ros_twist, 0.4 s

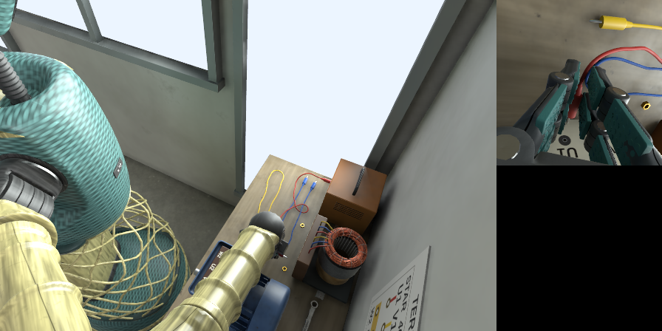R 665 -150 837, 15 23 -96, 48 84 27, 12. Camera 582 -552 1709, 0 64 -76, 100 2 2

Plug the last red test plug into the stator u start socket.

twist: {linear: {x: 0.023, y: -0.017, z: -0.004}, angular: {x: 0.02, y: -0.01, z: 0.07}}
gripper: {position: 0.000}
